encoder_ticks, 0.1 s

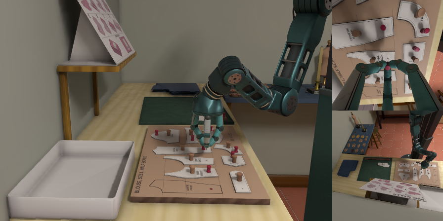R joints -97 17 108 -40 -107 -125, 98 391 80, 1 -1 -100, -91 -41 0, 5, tips 0 -12 152, 10 6 152, -8 5 152. Torso joints 673. Base. Camera -716 971 455, 85 -46 -27, -47 -88 0
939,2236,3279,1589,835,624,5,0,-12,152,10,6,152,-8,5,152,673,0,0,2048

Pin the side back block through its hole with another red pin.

935,2236,3270,1595,845,634,0,0,-4,148,-1,-1,146,2,-1,145,673,0,0,2048
